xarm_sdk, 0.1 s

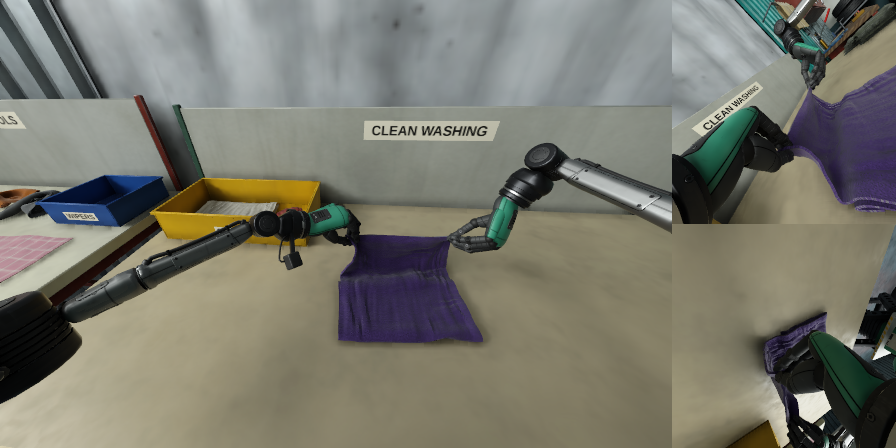R 626 -235 926, 40 70 -60, -73 -15 -66, 0, tips 14 41 124, 23 50 126, 3 50 126, -13 47 122, -28 49 110. L 610 14 921, 37 -46 -81, -33 75 -57, 0, tips 13 -36 125, 19 -52 126, 4 -50 126, -13 -47 122, -28 -49 110. Base. Head 6 24. Camera 172 9 1266, 82 9 -56, 10 -100 -2
right.set_servo_cartesian([626.3, -234.7, 925.7, -131.9, 26.8, -51.6])
right.set_gripper_position(0)
right.move_thumb(14.4, 40.9, 124.3)
right.move_index(22.8, 50.3, 125.7)
right.move_middle(3.0, 49.6, 125.7)
right.move_ring(-12.7, 47.0, 121.8)
right.move_little(-27.7, 48.8, 109.6)
left.set_servo_cartesian([610.1, 14.3, 921.3, -144.6, 7.4, -151.2])
left.set_gripper_position(3)
left.move_thumb(13.4, -35.9, 125.3)
left.move_index(19.3, -52.4, 126.0)
left.move_middle(4.4, -50.0, 125.9)
left.move_ring(-12.6, -47.5, 122.1)
left.move_little(-28.0, -49.1, 109.6)
base.move(0.0, 0.0, 0.0)
head.move(5.6, 24.1)

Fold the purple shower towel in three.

right.set_servo_cartesian([609.6, -237.2, 944.2, -131.9, 26.8, -50.6])
right.move_thumb(17.2, 61.8, 115.6)
right.move_index(19.7, 36.8, 119.8)
right.move_middle(4.0, 44.8, 123.4)
right.move_ring(-12.7, 46.9, 121.8)
right.move_little(-27.5, 49.7, 109.5)
left.set_servo_cartesian([594.2, 12.3, 939.9, -144.0, 7.7, -154.1])
left.set_gripper_position(0)
left.move_thumb(17.0, -59.7, 115.3)
left.move_index(19.4, -38.3, 120.3)
left.move_middle(4.4, -42.8, 122.1)
left.move_ring(-12.5, -47.0, 121.9)
left.move_little(-27.9, -49.0, 109.6)
base.move(-0.1, 0.0, 0.0)
